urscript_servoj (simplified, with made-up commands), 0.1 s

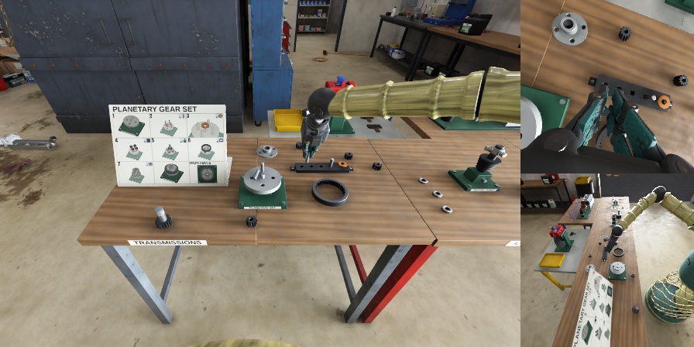R joints 115 25 61 94 93 58 56, 860 -14 974, 36 7 -93, 21 -98 0, 11. Torso joints 591. Base. Camera 134 16 1449, 75 16 -64, 20 -98 0
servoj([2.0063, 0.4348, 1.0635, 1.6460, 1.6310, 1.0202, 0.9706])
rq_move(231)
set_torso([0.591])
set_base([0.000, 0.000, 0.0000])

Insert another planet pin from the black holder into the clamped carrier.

servoj([2.0386, 0.4085, 1.0774, 1.7126, 1.6320, 1.0296, 1.0331])
rq_move(255)
set_base([0.000, 0.000, -0.0001])
